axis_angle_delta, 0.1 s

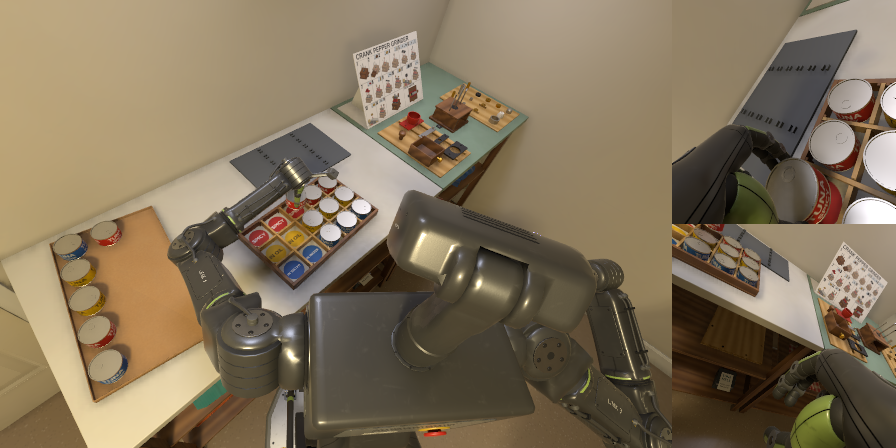R 277 -399 145, 7 5 -100, 92 38 8, 28, tips 15 25 124, 24 68 125, 6 69 125, -10 40 66, -22 39 59. L 582 158 92, -1 0 -100, -99 -13 0, 59, tips 15 -9 124, 24 -83 126, 6 -82 125, -10 -43 56, -22 -42 51. Base. Camera -90 165 851, 59 -14 -80, -7 -99 12

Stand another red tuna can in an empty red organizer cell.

right position: 0.0 0.0 0.0; gripper: 2.8; thumb: 0.0 0.0 0.0; index: 0.0 0.0 0.0; middle: 0.0 0.0 0.0; ring: 0.0 0.0 0.0; little: 0.0 0.0 0.0
left position: 0.0 0.1 -1.1; gripper: 4.4; thumb: 0.1 -1.8 -0.2; index: -0.1 0.8 0.0; middle: 0.0 1.0 -0.2; ring: 0.0 0.1 0.0; little: 0.0 0.0 0.0
base: 0.0 0.0 0.0
